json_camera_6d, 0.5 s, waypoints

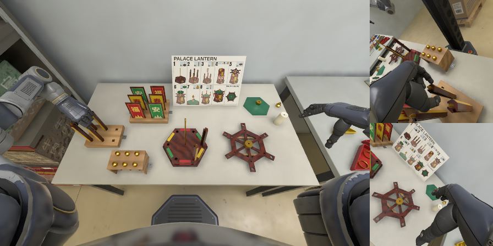R 431 20 482, -1 53 85, -26 -82 51, 96, tips 15 -12 123, 21 106 124, 4 106 125, -13 107 122, -28 104 102. L -449 12 665, 0 54 84, -86 -43 28, 19, tips 15 -23 124, 15 -71 125, 6 -44 74, -10 -40 66, -21 -39 60. Base. Head 0 57. Camera 753, 0 -54 -84
{"right": {"position": [0.431, 0.020, 0.482], "rotation": [-0.967, 0.209, -0.146, -0.255, -0.819, 0.514], "gripper": 0.096, "thumb": [0.015, -0.012, 0.123], "index": [0.021, 0.106, 0.124], "middle": [0.004, 0.106, 0.125], "ring": [-0.013, 0.107, 0.122], "little": [-0.028, 0.104, 0.102]}, "left": {"position": [-0.449, 0.012, 0.665], "rotation": [-0.513, 0.722, -0.463, -0.858, -0.433, 0.276], "gripper": 0.019, "thumb": [0.015, -0.023, 0.124], "index": [0.015, -0.071, 0.125], "middle": [0.006, -0.044, 0.074], "ring": [-0.010, -0.040, 0.066], "little": [-0.021, -0.039, 0.060]}, "base": [0.000, 0.000, 0.000], "head": [0.001, 1.001]}

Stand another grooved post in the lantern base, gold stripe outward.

{"right": {"position": [0.432, 0.020, 0.482], "rotation": [-0.967, 0.209, -0.147, -0.255, -0.819, 0.514], "gripper": 0.096, "thumb": [0.015, -0.012, 0.123], "index": [0.021, 0.106, 0.124], "middle": [0.004, 0.106, 0.125], "ring": [-0.013, 0.107, 0.122], "little": [-0.028, 0.104, 0.102]}, "left": {"position": [-0.449, 0.012, 0.665], "rotation": [-0.505, 0.727, -0.465, -0.863, -0.427, 0.271], "gripper": 0.013, "thumb": [0.015, -0.028, 0.124], "index": [0.015, -0.067, 0.125], "middle": [0.006, -0.044, 0.074], "ring": [-0.010, -0.040, 0.066], "little": [-0.021, -0.039, 0.060]}, "base": [0.000, 0.000, 0.000], "head": [0.003, 0.998]}
